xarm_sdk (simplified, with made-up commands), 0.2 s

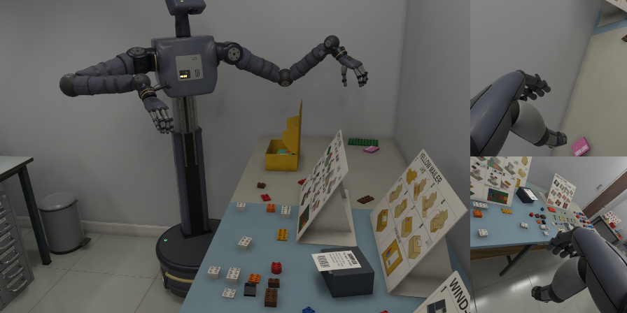R 509 -200 313, 23 6 -97, 94 25 24, 67, tips 15 6 125, 21 88 125, 4 88 125, -13 89 121, -28 90 109. L 409 709 377, 7 18 -98, -96 -27 -12, 76, tips 15 -1 125, 21 -92 125, 4 -92 125, -13 -93 122, -27 -92 108. Base. Camera 1933 -399 726, -89 29 -36, 33 94 -5
right.set_servo_cartesian([509.4, -200.2, 313.2, 166.1, -0.2, 104.7])
right.set_gripper_position(594)
right.move_thumb(15.0, 5.9, 124.7)
right.move_index(20.8, 87.9, 125.4)
right.move_middle(4.0, 88.2, 125.3)
right.move_ring(-12.5, 88.8, 121.4)
right.move_little(-27.6, 90.1, 108.9)
left.set_servo_cartesian([409.2, 708.8, 376.9, -173.1, 8.5, -73.2])
left.set_gripper_position(672)
left.move_thumb(14.9, -1.2, 124.8)
left.move_index(21.0, -92.0, 125.5)
left.move_middle(4.1, -92.1, 125.3)
left.move_ring(-12.7, -92.6, 121.6)
left.move_little(-27.1, -91.9, 108.2)
base.move(0.0, 0.0, 0.0)

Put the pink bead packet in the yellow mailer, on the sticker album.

right.set_servo_cartesian([509.6, -199.8, 313.1, 166.1, -0.2, 104.7])
right.set_gripper_position(599)
right.move_thumb(15.2, 5.0, 124.7)
right.move_index(20.8, 88.5, 125.4)
right.move_middle(4.0, 88.3, 125.3)
right.move_ring(-12.6, 89.3, 121.4)
right.move_little(-27.6, 90.4, 109.1)
left.set_servo_cartesian([398.7, 759.3, 367.1, -173.8, 9.4, -71.9])
left.set_gripper_position(673)
left.move_thumb(14.9, -1.1, 124.8)
left.move_index(21.0, -92.2, 125.5)
left.move_middle(4.1, -92.7, 125.3)
left.move_ring(-12.7, -92.8, 121.6)
left.move_little(-27.3, -93.8, 107.9)
